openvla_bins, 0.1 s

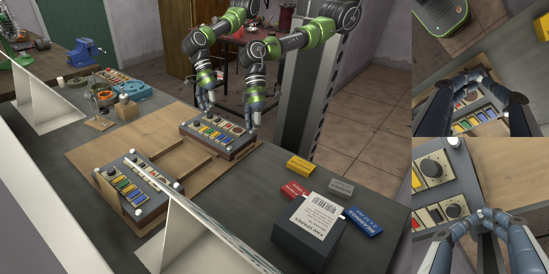R 3 -118 985, 2 81 59, -55 -48 68, 4, tips 0 -11 145, 12 10 146, -12 11 146. L 159 -34 861, 2 80 59, 12 59 -80, 4, tips 0 11 145, 12 -10 147, -12 -10 146. Base. Camera 558, -3 -81 -59

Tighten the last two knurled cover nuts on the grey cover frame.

127 127 128 127 93 104 9 128 128 128 128 128 128 128 128 128 128 127 128 126 94 103 8 128 128 128 128 128 128 128 128 128 128 128 128
